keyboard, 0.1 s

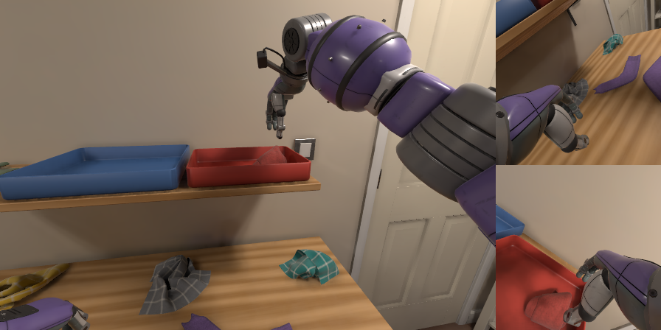R 73 68 545, -2 99 13, -14 -14 98, 65, tips 15 7 125, 21 87 126, 4 87 125, -12 88 121. L -293 388 208, 0 100 0, -29 0 -96, 32, tips 15 -23 124, 21 -70 125, 4 -70 125, -13 -70 121. Base. Head -9 17. Camera 1369, 0 30 96, 100 0 0

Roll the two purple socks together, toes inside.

R> d4 s9 x1 thumb 0 1 0 middle 0 -2 0 ring 0 -2 0
